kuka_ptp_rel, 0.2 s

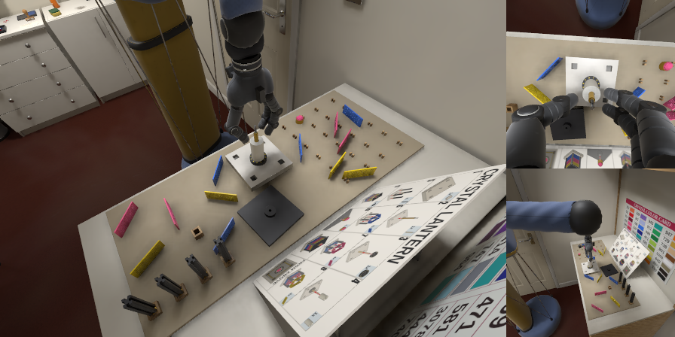R joints 96 52 -118 115 -66 -7 80, 650 -321 1029, 1 1 -100, 33 95 2, 43, tips 0 -33 176, 15 32 178, -15 32 178. Torso joints 935. Base. Camera 952 -676 1472, -41 45 -79, 80 60 -7

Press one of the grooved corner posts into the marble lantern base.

PTP_REL {A1 1.90, A2 0.65, A3 1.01, A4 0.96, A5 -2.15, A6 1.62, A7 0.29}
GRIP(42.6)
SET_torso({t1 1.2})
